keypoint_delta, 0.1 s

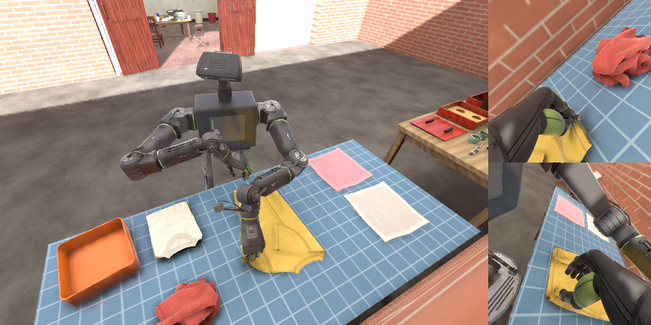R -23 708 693, 0 100 0, 100 0 10, 30, tips 15 25 124, 21 70 125, 4 70 125, -12 70 122, -28 72 109. L 5 763 355, -9 100 -2, -20 0 98, 0, tips 13 -42 124, 22 -49 125, 2 -49 126, -12 -46 122, -27 -49 109. Base. Camera 1607, 0 68 74, 100 0 0

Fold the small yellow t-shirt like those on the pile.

R500500500505500500496500500t500500500i500500500m500500500r500500500l500500500 L495502499502500500502500499t506468484i496518491m503510494r500500500l500500500
